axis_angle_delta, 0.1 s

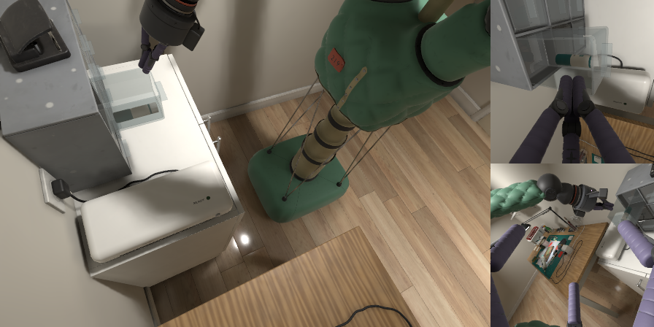R 442 -282 515, 67 74 -7, 71 -67 -23, 102. L 722 -55 334, 44 -8 -89, -85 -36 -39, 2. Camera 774 385 767, -30 -35 -89, -90 42 14

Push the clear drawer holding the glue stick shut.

right position: 0.0 0.0 0.0; rotation: -0.73 -0.18 -0.66 0.1
left position: -4.4 1.0 -2.7; rotation: 0.05 -0.20 -0.98 3.1; gripper: 0.1
